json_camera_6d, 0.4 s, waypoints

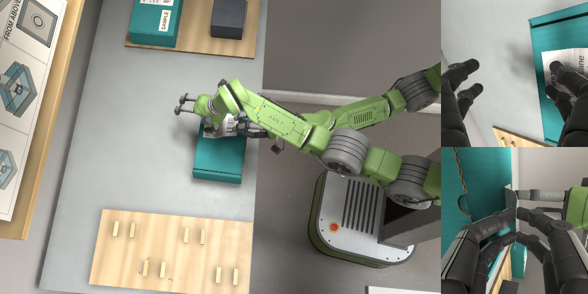R 53 -68 1279, -96 -3 27, -24 -36 -90, 0, tips 18 -4 146, 18 8 146, -18 6 146, -18 -5 145. L -77 -94 1282, -45 12 89, 81 48 34, 89, tips 18 52 147, 18 -53 147, -18 -53 147, -18 53 146. Base. Camera 1287, 0 -34 -94
{"right": {"position": [0.053, -0.068, 1.279], "rotation": [-0.128, 0.933, -0.337, -0.243, -0.359, -0.901], "gripper": 0.000, "thumb": [0.018, -0.004, 0.146], "index": [0.018, 0.008, 0.146], "middle": [-0.018, 0.006, 0.146], "ring": [-0.018, -0.005, 0.145]}, "left": {"position": [-0.077, -0.094, 1.282], "rotation": [0.382, -0.870, 0.311, 0.810, 0.477, 0.341], "gripper": 0.089, "thumb": [0.018, 0.052, 0.147], "index": [0.018, -0.053, 0.147], "middle": [-0.018, -0.053, 0.147], "ring": [-0.018, 0.053, 0.146]}, "base": [0.000, 0.000, 0.000]}

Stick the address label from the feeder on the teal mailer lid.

{"right": {"position": [0.053, -0.068, 1.278], "rotation": [-0.128, 0.932, -0.338, -0.242, -0.360, -0.901], "gripper": 0.000, "thumb": [0.018, 0.010, 0.139], "index": [0.018, -0.010, 0.137], "middle": [-0.018, -0.011, 0.137], "ring": [-0.018, 0.009, 0.139]}, "left": {"position": [-0.076, -0.092, 1.289], "rotation": [0.383, -0.870, 0.311, 0.809, 0.478, 0.342], "gripper": 0.091, "thumb": [0.018, 0.054, 0.147], "index": [0.018, -0.053, 0.147], "middle": [-0.018, -0.053, 0.147], "ring": [-0.018, 0.053, 0.147]}, "base": [0.000, 0.000, 0.000]}
